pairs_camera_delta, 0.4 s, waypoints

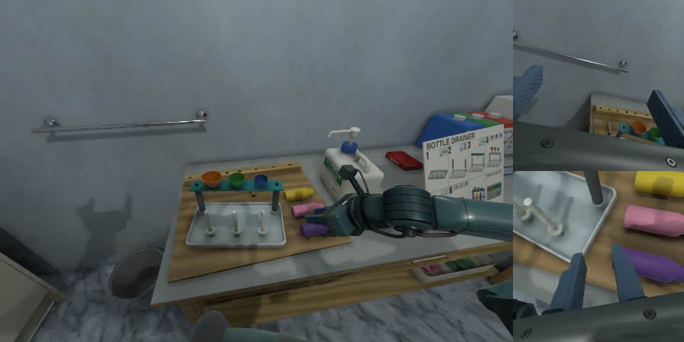R 150 116 471, -44 26 86, 78 -37 51, 28. L -368 -88 102, -10 -44 89, 99 -12 5, 110. Base. Head -12 36. Camera 514, 0 -81 -59

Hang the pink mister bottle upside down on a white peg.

R: position x=-1 y=+0 z=+0 rotation rx=+0.0 ry=+0.1 rz=+0.0 | L: position x=-1 y=+0 z=+0 rotation rx=+0.0 ry=+0.0 rz=+0.0 | base forward=-4 left=-10 turn_left=+0.0
